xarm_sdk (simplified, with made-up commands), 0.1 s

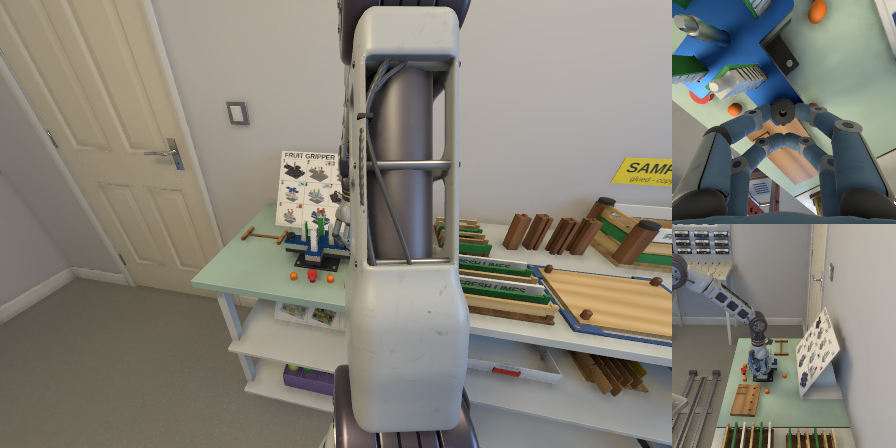R 619 -377 90, 0 0 -100, -19 -98 0, 20, tips 19 -19 147, 18 17 146, -18 5 143, -18 -6 143. Base. Head -52 31. Camera 295 119 511, 52 -68 -51, -79 -61 0
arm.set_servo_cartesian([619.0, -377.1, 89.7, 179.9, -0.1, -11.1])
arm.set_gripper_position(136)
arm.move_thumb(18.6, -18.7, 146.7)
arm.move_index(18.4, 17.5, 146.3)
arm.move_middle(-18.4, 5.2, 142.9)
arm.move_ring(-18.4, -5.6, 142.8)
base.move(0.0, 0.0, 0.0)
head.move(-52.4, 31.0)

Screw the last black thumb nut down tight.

arm.set_servo_cartesian([620.4, -377.9, 90.4, 179.7, -0.3, -10.9])
arm.set_gripper_position(52)
arm.move_thumb(19.1, -19.3, 146.8)
arm.move_middle(-18.4, 5.3, 142.9)
arm.move_ring(-18.4, -5.7, 142.8)
